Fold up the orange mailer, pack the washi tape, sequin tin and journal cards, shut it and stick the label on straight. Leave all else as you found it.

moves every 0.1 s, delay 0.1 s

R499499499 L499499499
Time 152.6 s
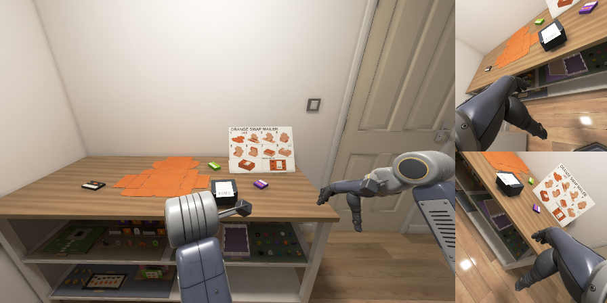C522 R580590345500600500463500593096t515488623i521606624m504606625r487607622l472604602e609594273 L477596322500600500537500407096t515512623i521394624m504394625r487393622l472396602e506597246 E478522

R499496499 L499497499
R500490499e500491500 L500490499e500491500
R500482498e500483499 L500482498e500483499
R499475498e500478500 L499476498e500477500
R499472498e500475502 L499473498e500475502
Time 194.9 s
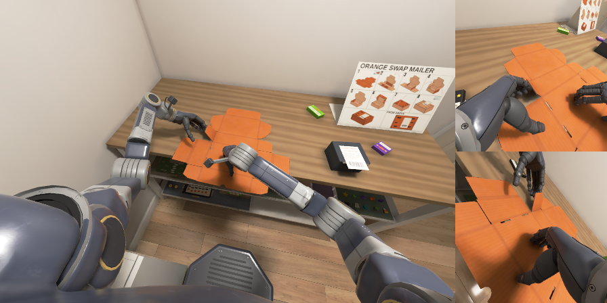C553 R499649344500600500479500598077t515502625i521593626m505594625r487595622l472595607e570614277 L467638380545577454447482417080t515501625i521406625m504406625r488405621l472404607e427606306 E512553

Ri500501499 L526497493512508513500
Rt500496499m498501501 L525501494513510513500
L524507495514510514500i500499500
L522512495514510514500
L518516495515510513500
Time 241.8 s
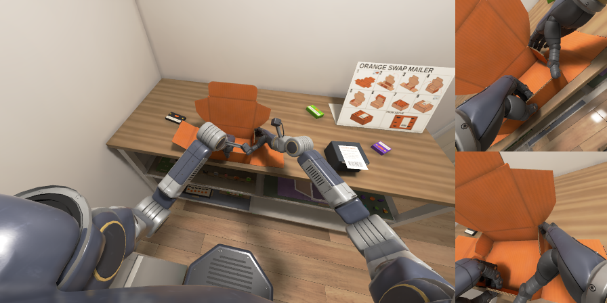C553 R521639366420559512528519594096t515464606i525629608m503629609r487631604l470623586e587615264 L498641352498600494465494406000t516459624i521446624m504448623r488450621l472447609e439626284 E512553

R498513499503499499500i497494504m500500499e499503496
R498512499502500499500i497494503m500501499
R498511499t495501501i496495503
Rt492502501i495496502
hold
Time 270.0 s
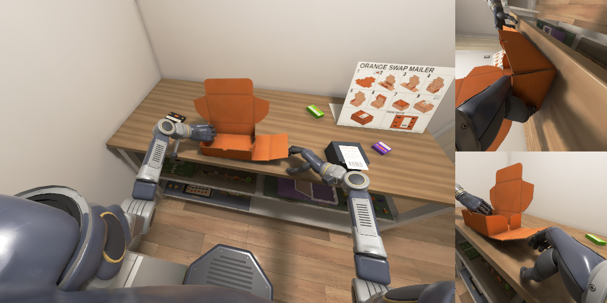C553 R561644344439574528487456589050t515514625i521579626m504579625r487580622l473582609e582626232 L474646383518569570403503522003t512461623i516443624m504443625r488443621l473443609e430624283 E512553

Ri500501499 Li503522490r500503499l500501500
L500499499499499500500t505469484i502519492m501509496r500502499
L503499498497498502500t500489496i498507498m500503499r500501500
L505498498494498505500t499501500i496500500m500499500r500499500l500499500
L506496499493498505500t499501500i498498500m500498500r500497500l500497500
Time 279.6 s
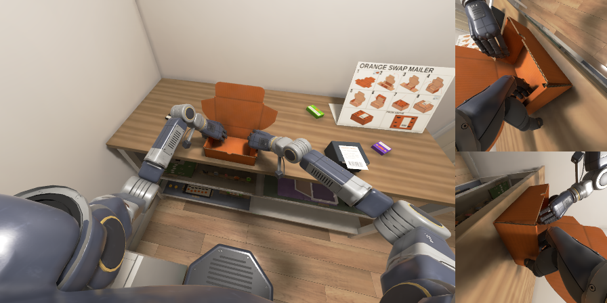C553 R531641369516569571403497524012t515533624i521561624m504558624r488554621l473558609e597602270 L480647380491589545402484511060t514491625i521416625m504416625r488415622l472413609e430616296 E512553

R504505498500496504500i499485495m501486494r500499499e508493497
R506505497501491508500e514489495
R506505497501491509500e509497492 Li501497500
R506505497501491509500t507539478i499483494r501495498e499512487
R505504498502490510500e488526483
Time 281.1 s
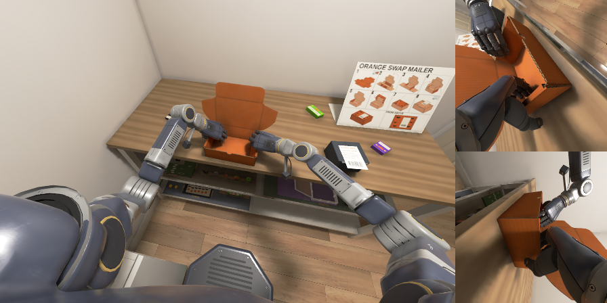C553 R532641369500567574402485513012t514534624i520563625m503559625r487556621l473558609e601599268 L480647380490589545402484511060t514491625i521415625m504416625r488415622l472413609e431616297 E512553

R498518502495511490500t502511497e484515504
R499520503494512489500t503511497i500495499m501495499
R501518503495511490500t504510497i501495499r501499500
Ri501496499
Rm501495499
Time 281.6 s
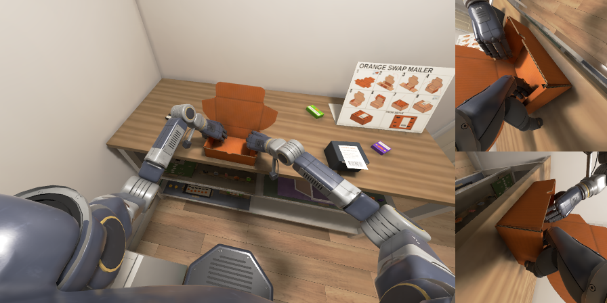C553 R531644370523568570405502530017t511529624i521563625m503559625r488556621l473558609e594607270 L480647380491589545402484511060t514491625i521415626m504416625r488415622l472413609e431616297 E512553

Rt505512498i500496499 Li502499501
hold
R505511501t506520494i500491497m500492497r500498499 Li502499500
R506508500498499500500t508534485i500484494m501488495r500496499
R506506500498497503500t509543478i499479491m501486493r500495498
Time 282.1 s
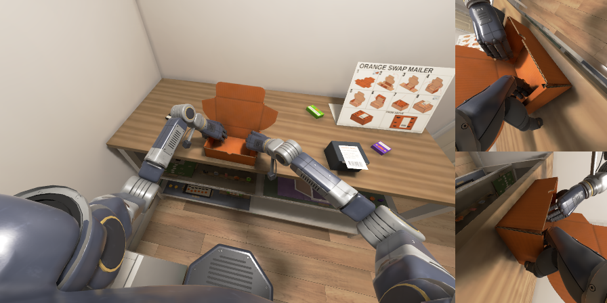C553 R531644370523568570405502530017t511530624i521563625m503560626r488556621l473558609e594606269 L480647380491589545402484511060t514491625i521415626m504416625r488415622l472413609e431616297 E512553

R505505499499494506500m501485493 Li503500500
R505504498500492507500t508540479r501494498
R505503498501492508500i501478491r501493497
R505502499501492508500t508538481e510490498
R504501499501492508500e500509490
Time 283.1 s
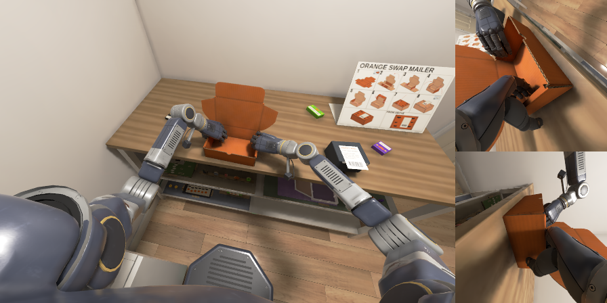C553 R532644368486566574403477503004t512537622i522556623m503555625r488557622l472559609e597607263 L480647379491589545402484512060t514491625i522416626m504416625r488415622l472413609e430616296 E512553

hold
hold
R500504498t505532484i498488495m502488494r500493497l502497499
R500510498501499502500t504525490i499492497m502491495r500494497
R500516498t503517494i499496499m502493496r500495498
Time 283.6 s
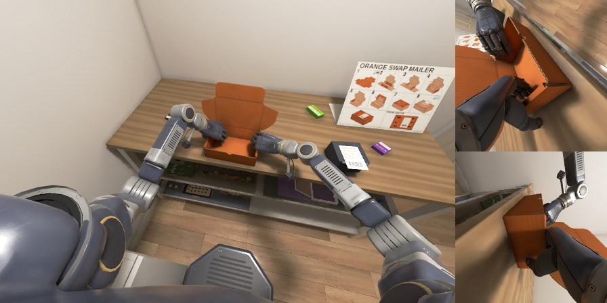C553 R532644369487565575403477503004t512537622i521556623m503555626r488557622l472559609e597608263 L480647380491589545402484512060t514491625i521415625m504416625r488415622l472413609e430616296 E512553

R500520498499499500500t503512497i500498500m501494497l502497499 Li501499500
R499521498499500498500t506512497m500495498r501497499l501499500
R499521499499501497500t507510498i500498499
R499519500499502496500t507509498i500499499m500495498e501498504
R498519500499503495500t507507499m501495498e503494506
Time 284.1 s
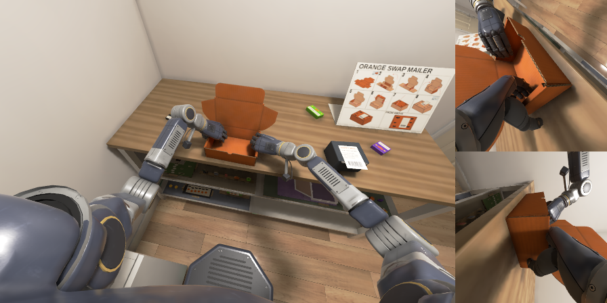C553 R532646370492567574403479508005t509537622i520557624m504557626r488558622l470561610e598605265 L480647381490589545402484511060t514491625i521415625m504416625r488415622l472413609e431616298 E512553

R498519501499504494500t507506499i500499500m501495498r500497499e502492508 Li501500501
R497519501500505494500t506505499i500499500
Rm500495498
Rt505505499i501500500
hold
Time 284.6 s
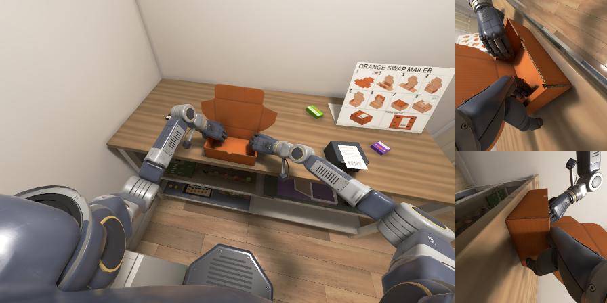C553 R532646370498569572402484513006t511536623i520558624m504557626r487559622l471561610e601600269 L480647380490589545402484511060t514491625i521416626m504416625r488415622l472413609e430616297 E512553

hold
R499510501502501496500t505510497i499498499m500494497 L499504501i502498500
R501504503t505515495i499495498m500493497r501496498 L500503503
R507502513t505516494l501497499 L509502510
R515502523t504517494i500495499m501493497 L519503517500499501500
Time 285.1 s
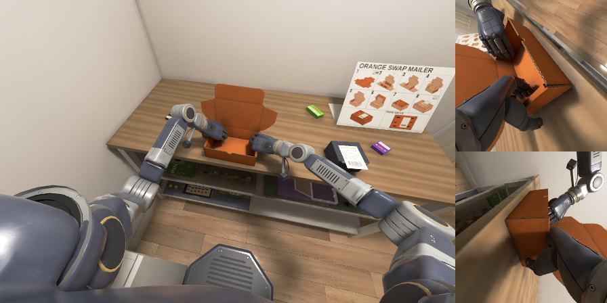C553 R532646369499570572402486513005t513537623i521557624m503556626r488558622l472560610e601599269 L481646381490589545402483512059t514491625i522417626m504416625r488415622l472413609e431615299 E512553

R519501529502501498500m501492497r500497499 L525503520500498501500i500496500
R520501529502500498500t503516494e487503512 L526502520500498501500i500493500
R520500529e486501514 L526502520500498500500
R518499526e486500514 L524502519i501492500
R510499516 L516502511
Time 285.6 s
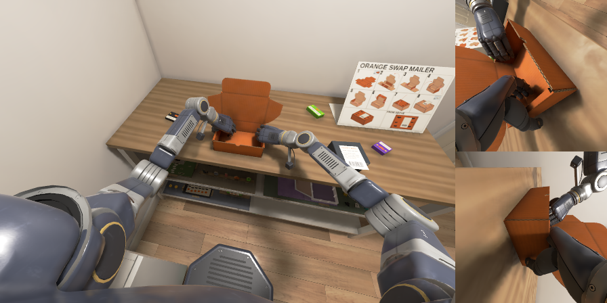C553 R542646383501569572402488512005t513536623i521556624m504556626r488558622l472560609e594599275 L493647391488589544402483508061t515492625i521416625m504416625r488415622l472413609e440607309 E512553

R502499505501500500500 Lt501500500i501498500m500501500r500503500l500503500
Lt501494500i500503500m500502500r500507500l500507500
Lt501488500i500507500m500503500
Rt502514495i500498499m500495498r500499500l500499500 Lt501486499i500508500m500503499l500503500
R498498499t501505499i500499500m500498500l500499500 L501501499t500493500i500502500m500500499r500498500l500497500
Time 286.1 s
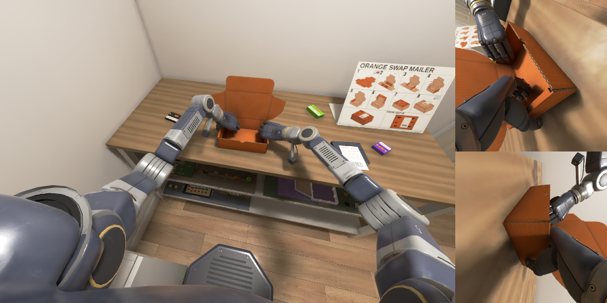C553 R545646386501569572401488512005t513535623i521555624m504555626r488557622l472559609e593599276 L495647393489589544402483508054t515488624i521420625m504418625r488421622l473420609e441606309 E512553

R498496499t500499500i500501500m500501500r500501500l500501500 L502499498t500506500i500492500m500493500r500491500l500494500
R498486498t500498500i500502500m500502500r500502500l500503500 L501490495t500513500i500487500m500489500r500487500l500489499
R497473496t500498499i500504500m500504499r500504500l500504500 L500478492t500513500i500489500l500492499
R498456494t500498499i500505500m500505499r500505500l500505500e518475502 L498461490t500510500m500496500
R503447494t501488500i500514501m500514499r500513500l500511500e521469502 L495450490500499500500t500505500r500498500l500498499
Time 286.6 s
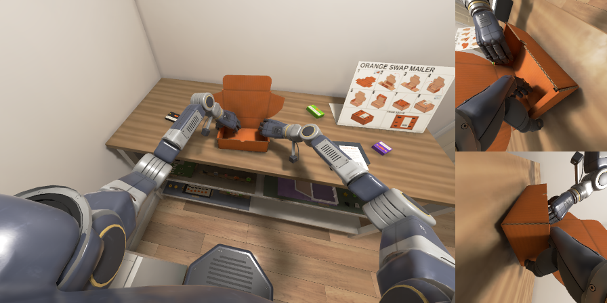C553 R544638385501569573402488512012t512531624i521558624m504558625r487560622l472563609e598593275 L495640390488589544402483509073t515497624i521409626m504409625r488409622l473408608e439605309 E512553

R524460493t502485500i500514501m500515500r500510500l499512500e519480493 L482455491500496496500t500501500
R545481492t502489500i500511501r500510500l500512499e515496484 L468470493499493492500t500498500
R557492492t502497501i500505501l501506500e513503481 L454489496498491489500
R558494492t501501501l501502500e510504483 L446505498497490488500
R550488494l500499500e508498490 L443516499498490487500l500501501
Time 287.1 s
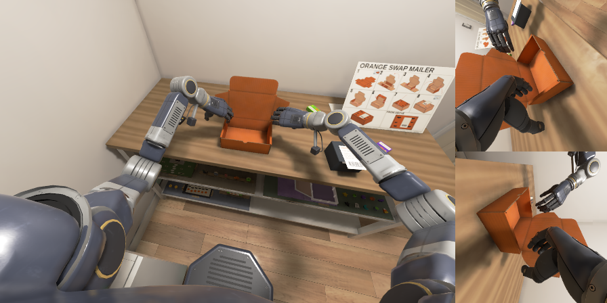C553 R563623382501569573402488512041t515518624i521574625m504574625r487574622l472578609e607589268 L480624388495591542400496498075t515499624i521408625m504408625r488408622l472406607e429609304 E512553

R538483497e507491496 L443521499498490487500
R521487499 L443523499498490488500l500500501
L447521500499491489500
L467513499499494494500
L489504499
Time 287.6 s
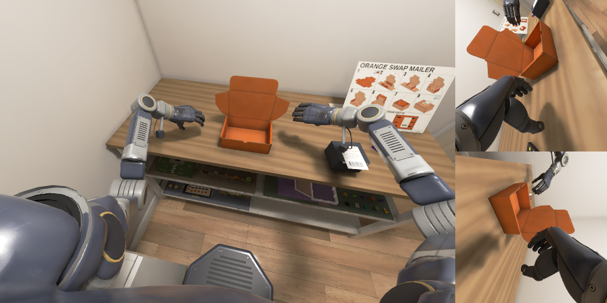C553 R577618381500569573402488512040t515519625i521574625m504574625r487575622l472577609e610586266 L451635388509592539404518480075t515499624i521408625m504409625r488408622l473408608e423615293 E512553

L500500499500500500500
hold
hold
L500499499
B506499500
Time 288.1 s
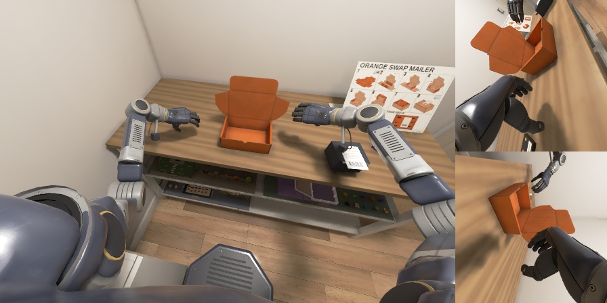C553 R577618381501569573402488512040t515519625i521574625m504574625r487575622l472577609e610586266 L451635388509592539404518479075t515499624i521408625m504409625r488408622l473408608e423615293 E512553

B516496501
R501501501 B527493502
B536491503
B543490503
B548489503
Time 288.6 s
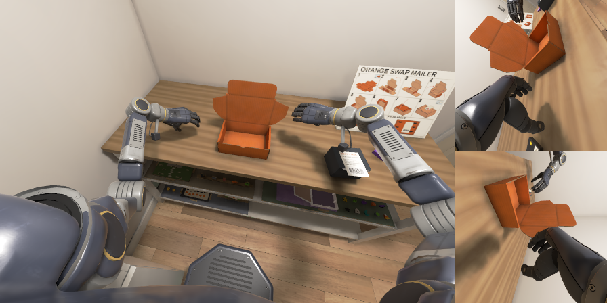C553 R577618381501569573402488512040t515519625i521574625m504574625r487575622l472577609e611586270 L451635388509592539404518480075t515499624i521408625m504409625r488408622l473408608e424615297 E512553

B550488503
B549488503
B545489503
B540490502
B532492502
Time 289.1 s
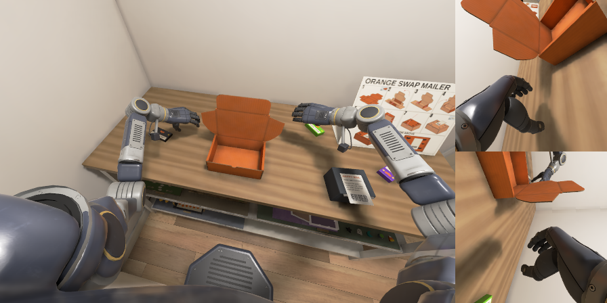C553 R577618380501569573402488512040t515519625i521574625m504574625r487575622l472577609e610586267 L450636387509592539404518480075t515499624i521408625m504409625r488408622l473408608e423615294 E512553

B522495501
B511497501
hold
hold
hold
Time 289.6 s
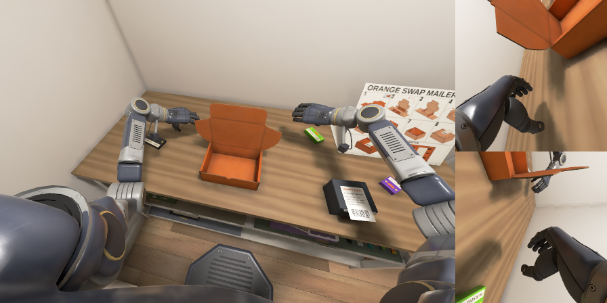C553 R577618380501569573402488512040t515519625i521574625m504574625r487575622l472577609e610586265 L450635387509592539404518480075t515499624i521408625m504409625r488408622l473408608e423615292 E512553

hold
hold
hold
hold
hold
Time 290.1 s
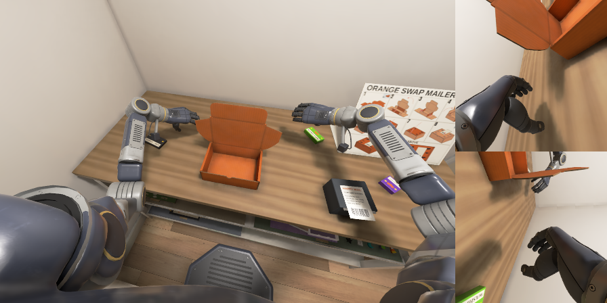C553 R577618381501569573402488512040t515519625i521574625m504574625r487575622l472577609e610586266 L451635388509592539404518480075t515499624i521408625m504409625r488408622l473408608e423615293 E512553

hold
L496498500499498500500i500499500m500499500r500499500l500498499
L479493506495489499500t500506500i500493500m500493500r500493500l499493497
L459488513490479497500
L449485516487474496500i500496500
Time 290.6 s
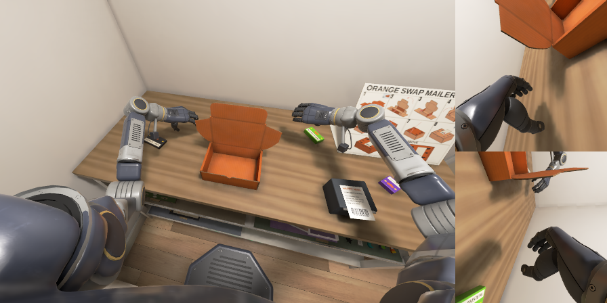C553 R577618381501569573402488512040t515519625i521574625m504574625r487575622l472577609e609586266 L444634390506594535407518468082t515502624i521404626m504404625r488404622l473405607e420613295 E512553

L448487512487473496500
L450498496487473497500
L452510478487473497500
L454517469487473497500
L457517470488475498500
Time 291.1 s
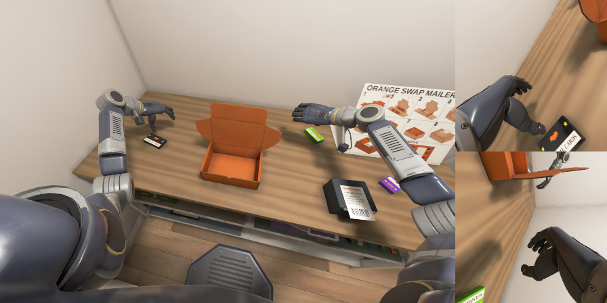C553 R577618381501569573402488512040t515519625i521574625m504574625r487575622l472577609e610586266 L417633387501599511437509423088t515505624i521402626m504402625r488401622l472402606e415612292 E512553

L473510481493485499500
L491503493498495500500
hold
hold
L501499499500500500500
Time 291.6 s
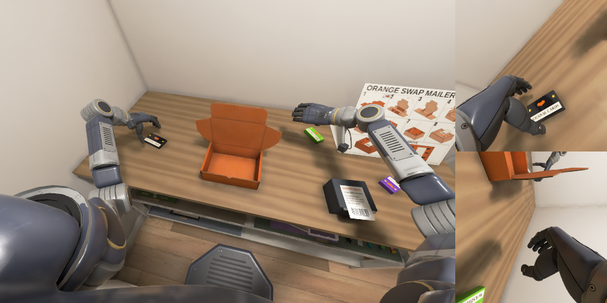C553 R577618381501569573402488512040t515519625i521574625m504574625r487575622l472577609e610586266 L407638380501600503452503412088t515505624i521402626m504402625r488401622l472402606e414614289 E512553

hold
L501507499
L502520499
L503528499
L502527499
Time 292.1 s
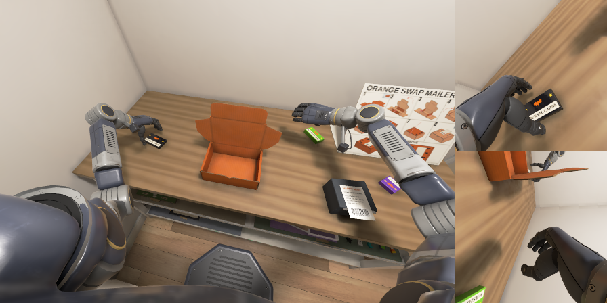C553 R577618381501569573402488512040t515519625i521574625m504574625r487575622l472577609e610586266 L408645380502600502453503412088t515505624i521402626m504402625r488401622l472402606e416616288 E512553

L501519499
L500507499
hold
hold
Lt500495500i500503500m500505500r500503500l500504502
Lt500487500i500511500m500512500r500511500l501511504
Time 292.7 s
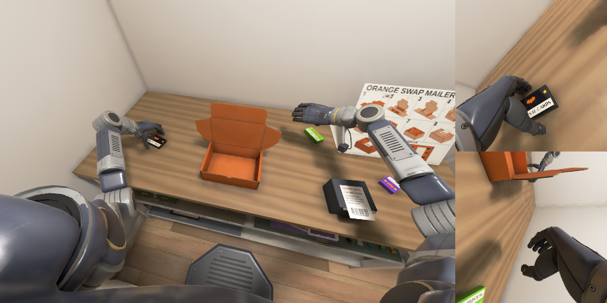C553 R577618381501569573402488512040t515519625i521574625m504574625r487575622l472577609e610586267 L408650380501600502453503412087t515505624i521403626m504403625r488401622l472403606e417616287 E512553

Li500511500m500512500r500511500l501511503
L500501499t500486500i500510499m500512500r500511500l500511501
Lt500486500i500511499m500512500r500511500l500512500
Lt500486500i500512500m500512500r500512500l499511500
Lt500486500i500512500m500511500r500512500l500505500
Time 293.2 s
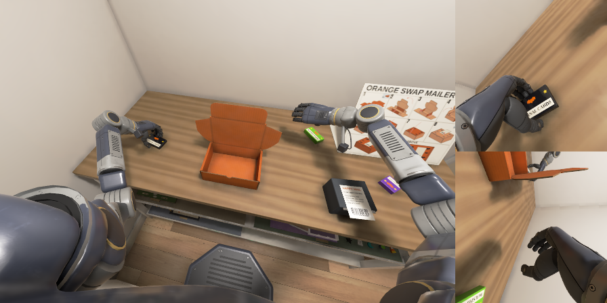C553 R577618381501569573402488512040t515519625i521574625m504574625r487575622l472577609e610586267 L408649380501600502453502412055t515492624i521421625m504422625r488420622l473423609e417616288 E512553

Lt500498500i500499500m501500500r500506500l500502500
Lt501491500i500501500m500500499r500501500
Lt501483499i500503499m500501499r500502499
L500499499t501478498i500508499m500504499
L501487499r500502499
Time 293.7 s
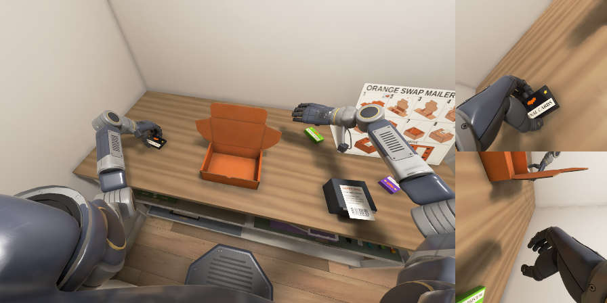C553 R577618381501569573402488512040t515519625i521574625m504574625r487575622l472577609e610586267 L408649380501600502452502412053t515491624i521422625m504422625r487423622l473425609e417616288 E512553

L501472498i500510499m500506499l500502500e492494503
L503465491500504500500m500507499
L507467481500510500500
L513471467500517500500t500480498
L518474454500523499500
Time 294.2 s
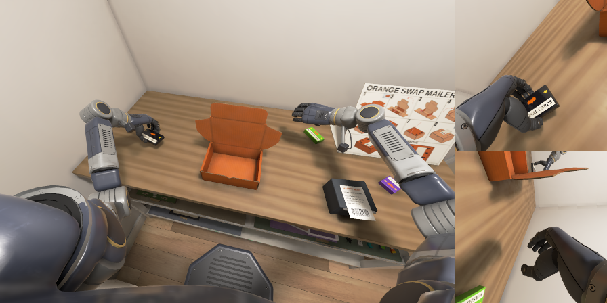C553 R577618381501569573402488512040t515519625i521574625m504574625r487575622l472577609e610586266 L411634372501600502441502420053t516490624i521422625m504423625r487423622l473426609e414615286 E512553

L520477448500526499500
L520477447500527500500
L521477448499528500500e490500487
L521477449499528500500e480495484
L522478451499526499500e477493483
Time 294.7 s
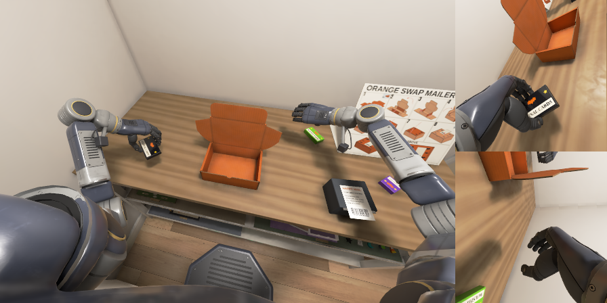C553 R577618381501569573402488512040t515519625i521574625m504574625r487575622l472577609e610586267 L422622345502600502409502458053t516490624i521422625m504423626r487423622l473426609e409617278 E512553

L527482457499524499500e474489483
L540492476499520500500e476485491
L552502496498515499500t499480498e480482503
L559506505499512499500e486482514
L560507506499511499500e499488522
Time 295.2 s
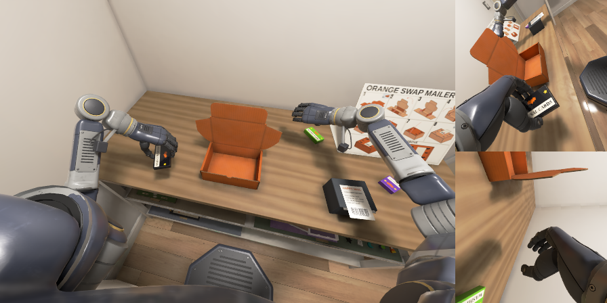C553 R577618381501569573402488512040t515519625i521574625m504574625r487575622l472577609e610586267 L445618335502600500400502491053t515490624i521422625m504423626r487423622l473426609e399609276 E512553

L560506506500511499500e511494529
L560506506500511499500e517496533
L559506507500511499500e520495535
L559506507501511499500e524494535
L559507507501511499500e528492535
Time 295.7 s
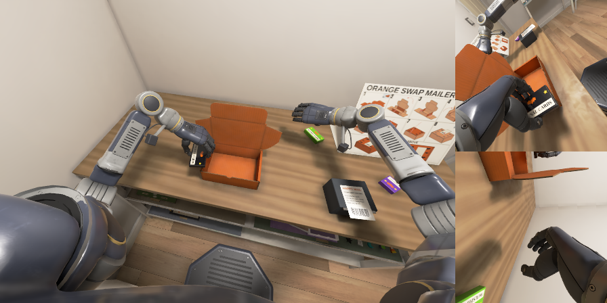C553 R577618381501569573402488512040t515519625i521574625m504574625r487575622l472577609e610586267 L477622339502600499401503512053t515490624i521422625m504423626r487423622l473426609e407606293 E512553

L556506506501510500500e529491533
L535503503501506500500e520494520
L512501500e507498507
hold
L499499499
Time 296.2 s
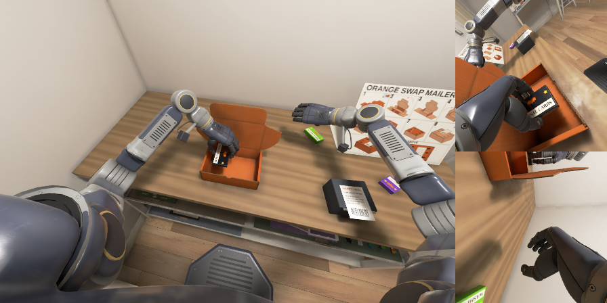C553 R577618381501569573402488512040t515519625i521574625m504574625r487575622l472577609e609586266 L492624340502600499402502521053t515490624i521422625m504423626r487423622l473426609e415603302 E512553

L499499500500500499500
hold
L499508499
L498523499
L497534499
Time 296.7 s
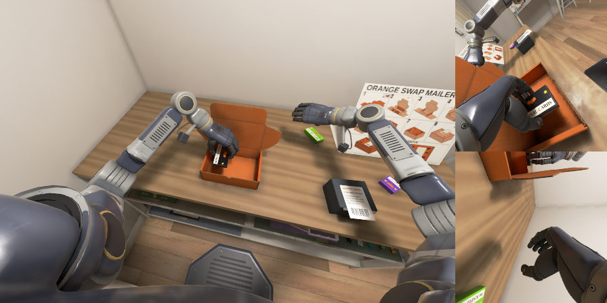C553 R577618381501569573402488512040t515519625i521574625m504574625r487575622l472577609e610586266 L492629341503600499402503521053t515490624i521422625m504423626r487423622l473426609e415606300 E512553

L498534499
L500532499
L500530499
L500525499
L499518499e501502497
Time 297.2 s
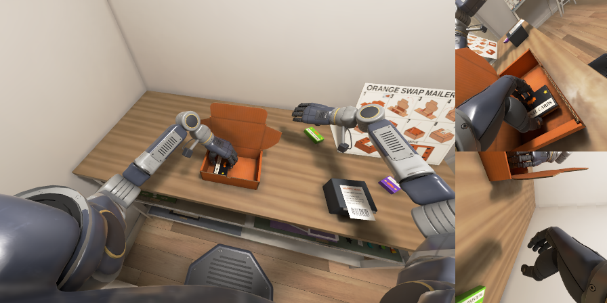C553 R577618381501569573402488512040t515519625i521574625m504574625r487575622l472577609e610586266 L492646341503600499402503521053t515490624i521422625m504423626r487423622l473426609e417613293 E512553

L499510499
hold
hold
hold
Lt499485499i500507499m500505499r501501500
L499498499t499495500i500502500m500502500r500501500
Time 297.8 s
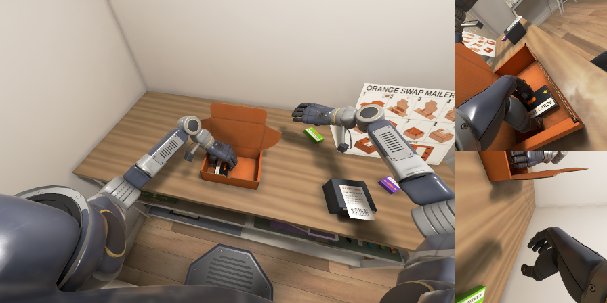C553 R577618381501569573402488512040t515519625i521574625m504574625r487575622l472577609e609586267 L492649341502600499402502521053t515490624i521422625m504423626r487423622l473426609e417613293 E512553

L499490498t500501500i500499500m500499500r500499500l500499500
L499480497t500502500i500498500m500498500r500498500l500497500
L499469496t500503500i500497500m500496500r500496500l500496500
L499460495t500504500i500496500m500496500r500495500l500495500
L500455496t500505500i500491500m500490500r500490500l500487500
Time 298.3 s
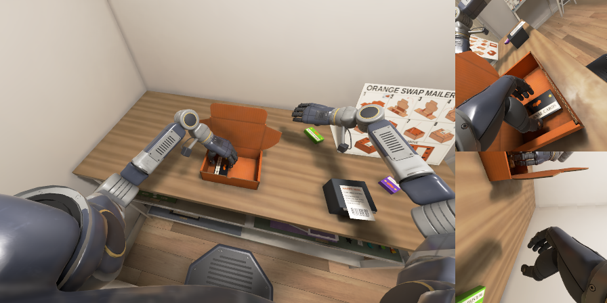C553 R577618381501569573402488512040t515519625i521574625m504574625r487575622l472577609e610586266 L491636339503600500402503521061t515494624i521419625m504419626r487419622l473422609e416610296 E512553

L500456496t500502500i500492500e496481518
L499472498r500494500
Lt500499500l500497499
L500499499
hold
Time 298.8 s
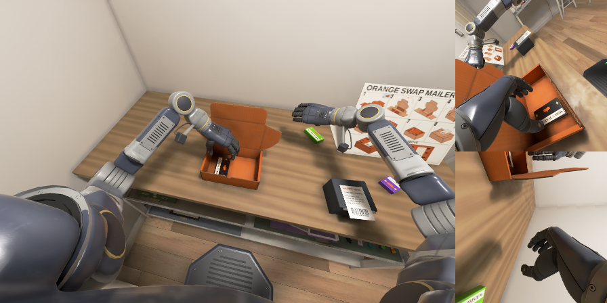C553 R577618381501569573402488512040t515519625i521574625m504574625r487575622l472577609e610586266 L491624339503600499402503521070t515496624i521411625m503410626r487410622l473410609e414605300 E512553

R501500497500502501500t500497500i500504500m500504500r500504500l500504500 L495500500
R510505488499511505500t500488500i500512500m500512500r500512500l500512500 L474500505
R519510478497521508500t500480500i500520500m500520500r500520500l500517498 L452500509
R522511473497525510500t500480500i500520500m500520500r500519500l500516496e514508460 L441499511
R522511472498525511500e513502461 L439499511
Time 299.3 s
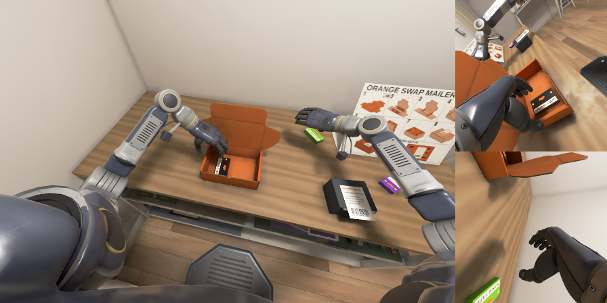C553 R584622373512572569410479538078t515501625i521593626m504593626r487594622l472594607e614590254 L474624343503600500402503521070t515496624i521411625m503410626r487410622l473410609e408605295 E512553

R522512474497525511500r500505499l500505498e513494466 L441500512
R522512475497525511500e514484472 L445500512
R520511477497522510500e509491476 L465500507
R517510479498520510500e498512477 L487499502
R517509480498520510500e486534476
